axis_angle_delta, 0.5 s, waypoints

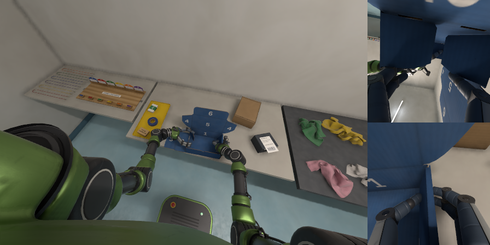R 585 -126 843, 75 1 -66, 4 -100 3, 16, tips 0 -20 142, 12 13 144, -12 12 145. L 537 83 887, -3 -99 -13, 100 -2 -9, 82, tips 0 49 145, 12 -52 146, -12 -49 147. Base. Head 15 55. Camera 98 20 1698, 56 15 -82, 26 -97 0

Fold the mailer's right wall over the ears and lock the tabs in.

right position: 0.2 -0.6 -0.2; rotation: 1.00 0.06 -0.01 15.5; gripper: 0.0; thumb: 0.0 2.2 -0.8; index: 0.0 -0.9 -0.2; middle: 0.0 -1.6 -0.6
left position: -0.1 0.0 -0.6; rotation: -0.03 0.98 -0.21 0.6; gripper: 8.4; thumb: 0.0 0.2 0.0; index: 0.0 0.2 0.0; middle: 0.0 0.0 0.0
base: 0.0 0.0 0.0
head: 0.2 0.1
